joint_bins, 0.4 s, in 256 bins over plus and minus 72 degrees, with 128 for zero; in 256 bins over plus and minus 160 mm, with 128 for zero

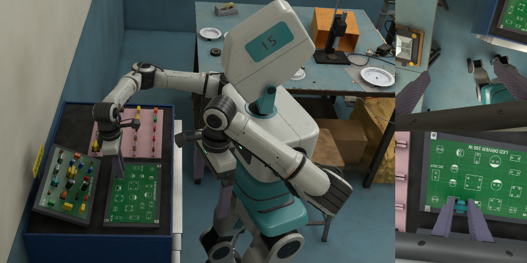R joints 93 30 -82 82 -81 102 -103, 488 -144 56, -13 5 -99, 38 92 -1, 25. L joints 151 44 -110 89 -47 114 -133, 364 258 322, 0 0 -100, 0 -100 0, 128. Torso joints 382. Base. Camera 763 949 1202, -34 -68 -65, -91 40 7

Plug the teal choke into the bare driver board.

128 105 125 100 130 127 123 0 128 128 128 128 128 128 128 255 127 128 128 128
